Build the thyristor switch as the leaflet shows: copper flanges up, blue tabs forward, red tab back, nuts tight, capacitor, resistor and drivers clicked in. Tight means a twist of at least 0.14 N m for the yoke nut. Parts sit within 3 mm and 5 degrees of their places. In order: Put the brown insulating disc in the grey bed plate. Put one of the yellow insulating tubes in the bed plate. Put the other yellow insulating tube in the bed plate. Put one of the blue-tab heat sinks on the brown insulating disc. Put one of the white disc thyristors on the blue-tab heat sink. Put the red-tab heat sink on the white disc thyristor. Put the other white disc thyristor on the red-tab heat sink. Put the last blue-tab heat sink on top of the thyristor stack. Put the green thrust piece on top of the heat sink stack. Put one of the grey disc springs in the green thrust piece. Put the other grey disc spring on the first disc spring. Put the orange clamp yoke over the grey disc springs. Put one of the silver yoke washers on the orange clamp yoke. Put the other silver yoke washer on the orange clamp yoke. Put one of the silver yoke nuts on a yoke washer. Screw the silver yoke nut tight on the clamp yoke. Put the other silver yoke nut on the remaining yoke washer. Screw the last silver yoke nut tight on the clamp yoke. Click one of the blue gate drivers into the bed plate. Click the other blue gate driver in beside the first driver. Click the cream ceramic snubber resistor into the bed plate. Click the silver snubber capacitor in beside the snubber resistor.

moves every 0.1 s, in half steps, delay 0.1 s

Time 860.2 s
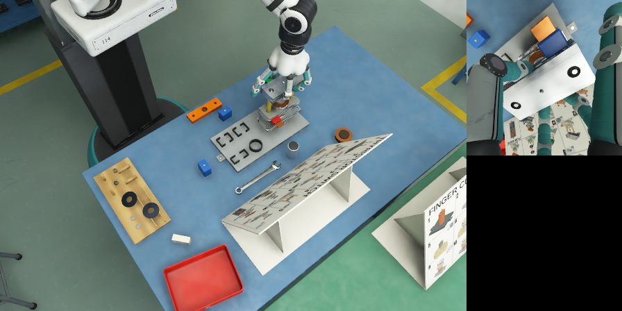C561 R535707425499600502560502420053t500463646i599468640m520527646r481527646l411471645e453596461

R497506500
R497504500
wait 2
Rr497477492
hold
R497506500
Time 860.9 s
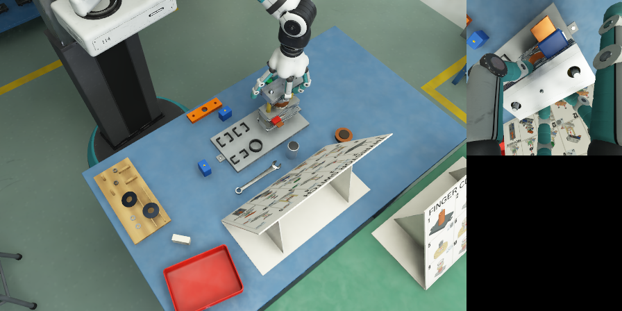C561 R535709425499600502560502420053t500463646i599468640m520527646r481527646l411471645e453597461

R497526500
R497538500
R497538500
R497528500m503477492r496477492
R494518501
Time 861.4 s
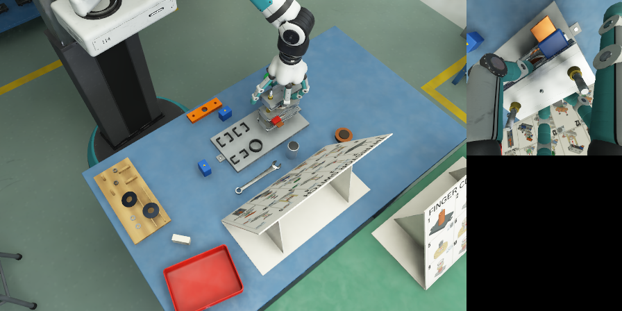C561 R535717425499600502560502420053t500463646i599468640m520527646r480527646l411471645e456601459

R494508501
hold
R497500500
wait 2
R497496500
hold
Rm504477492r495477492
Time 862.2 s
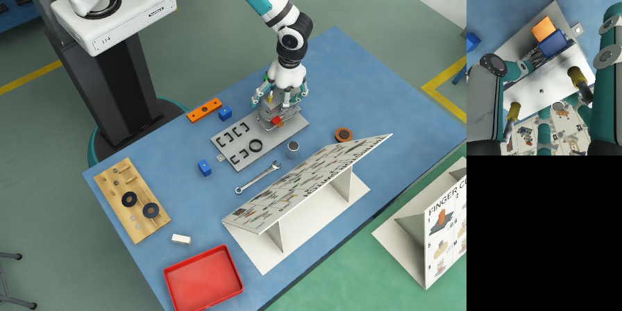C561 R535719425499600502560502420053t500463646i599468640m520527646r480527646l411471645e457601459

hold
R497496500
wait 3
R497498500t500522490m499485495r501485495
Rt500507498m501495499r499495499
Rt500499500m501500500r499500500
Rm501501500r499500500
Rr499501500
Rt500500499m501501500r499501500
Rt500498500i502499499m503503500r497503500l497499499
Rt500494500i506498495m506507500r494507500l490497495
Rt500494500i509497493l484495491
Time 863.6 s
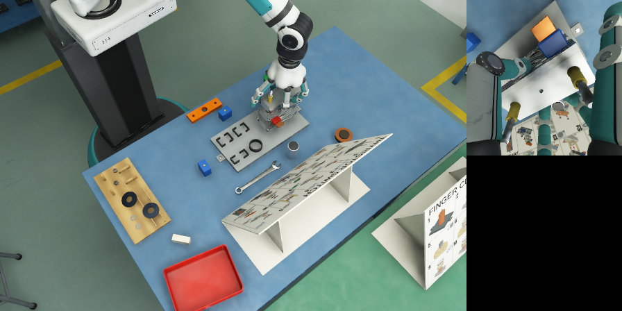C561 R535719425499600502560502420060t500460646i600468640m522530646r479530646l410471644e457601459

Rt500497500i507498494m503504500l485495490
Ri506498495l486495490
Rt500502500i507497493l490497492
Rt500501500i507498494l494498495
Rl498499498
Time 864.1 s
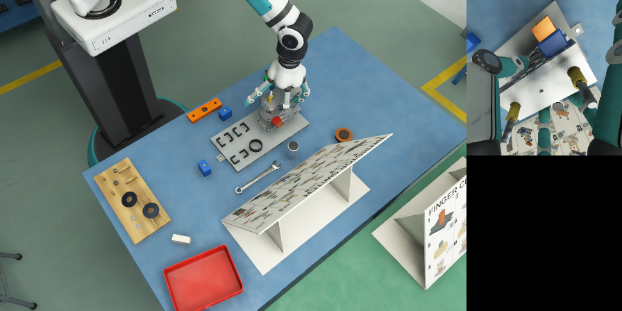C561 R535719425499600502560502420071t500456646i610464631m526535646r474536646l389464631e457601459

Rl497499497
R497492500
R497478500l497499497
R497458500t500502500m499499500r501499500l498499498
R496430505t500505500m497497500r503496500
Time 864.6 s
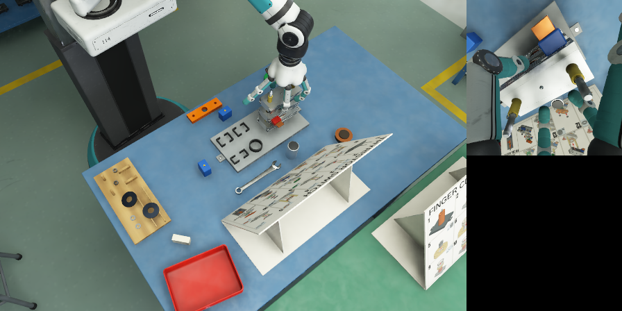C561 R535715425499600502560502420071t500457646i613464629m526535646r474536646l388464630e455599460

R495412509500496500500
R494414524500488500500t500501500m499500500r500499500
R495430539500480500500t500507498i498500501m496495499r504495499l501501501
R493458558500472500500t500501500i500499500m500499500r501499500l500501500
R492490572500466500500t500504499i499500501m498496499r502497499l501500500
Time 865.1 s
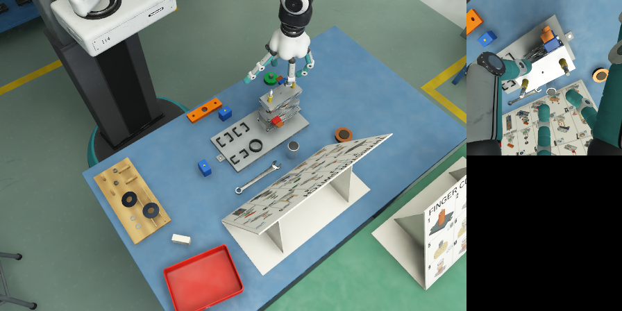C561 R534696432499600501569501427060t500463646i612464630m522531646r477531646l388464630e449592465

R491524584500460500500t500497501i501500499m501501501r499501501l498499497
R492550592500456500500
R490566591501456498500l496499496
R491574584501458498500i503499497
R491582577498462499500
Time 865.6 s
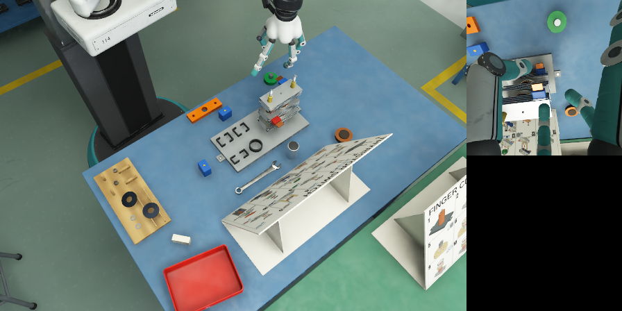C561 R533710458499600501593501463062t500461646i609465632m523532647r477532647l391465633e450590475

R493588568498468499500i504499496
R493592555501474498500i503499497
R494588541501480498500i503499497
R495578526501488498500
R496564515501494498500
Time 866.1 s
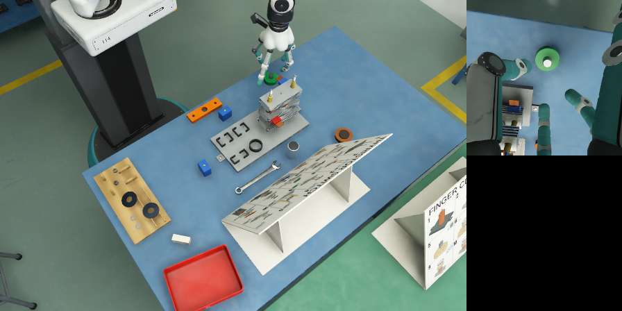C561 R532734471500600500599500485062t500461646i611464631m523532647r477532647l391465633e460599479

R495546506
R496530502500498500500
R497514500
hold
hold
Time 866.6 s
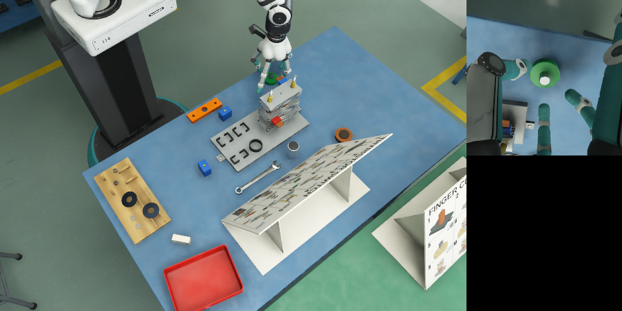C561 R532742472500600500599500487062t500461646i612464630m523532647r477532647l391465633e464603479

R497498500
R497510500
R497524500500502497500
R497532500
R497534500
R497528500
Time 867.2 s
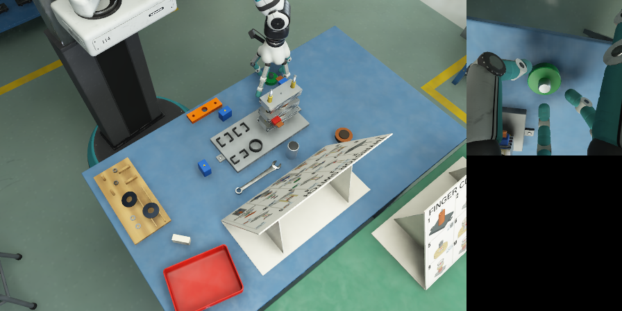C561 R531749472500600500599500486062t500461646i612464630m523532647r477532647l391465633e467607479

R497520500
R497508500
hold
R497498500
Rt500501500i501499499m498498500r501498500
Rt500505500m497495500r503496500
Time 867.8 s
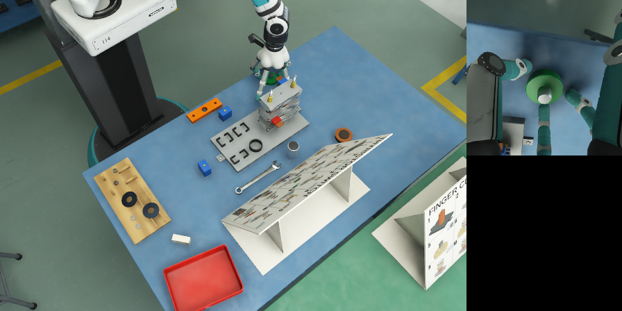C561 R531752472501600500599499486062t500461646i612464630m523531647r477532647l391465633e468609479

Rm497495500r503496500
Rt500505500i501500499m497495500r504496500
Rt500505500m496495500r504496500
Rt500505500m496495500r503495500
Rt500505500m496495499r503495499
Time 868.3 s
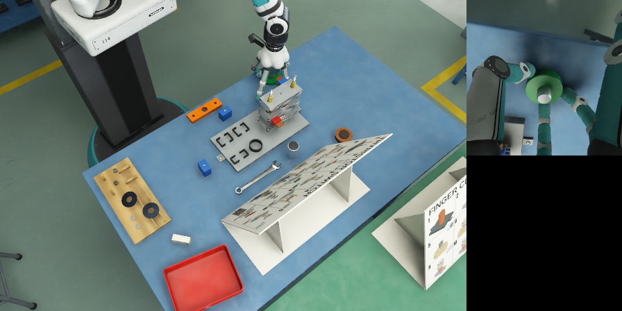C561 R531752472501600500599499486048t500468647i612464630m519525647r481527647l391465633e468609479

Rt500504498m497496498r503496498l497499497
Rt500512494i499500501m493490494r507491495l499499499
Rt500520490i496501504m489485491r511485492l502500502
Rt500521489i493502506m488484490r512484491l505501504
Rt500521490i493502506m488485491l506502505
Ri494502505l506502504
